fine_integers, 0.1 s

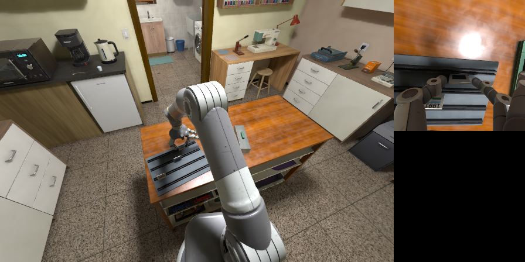R 625 213 61, 3 -6 -100, 45 -89 6, 57, tips 0 -41 176, 30 125 157, 0 39 178, -30 125 156. Camera 20 151 832, 68 -5 -73, -7 -100 0
62473,21315,6118,29972,7085,190,5663,0,-4109,17621,3034,12478,15690,0,3884,17843,-3034,12527,15640

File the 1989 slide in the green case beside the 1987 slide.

62475,21228,5903,29968,7098,219,5741,0,-4147,17625,3034,12471,15696,0,3865,17845,-3034,12557,15605
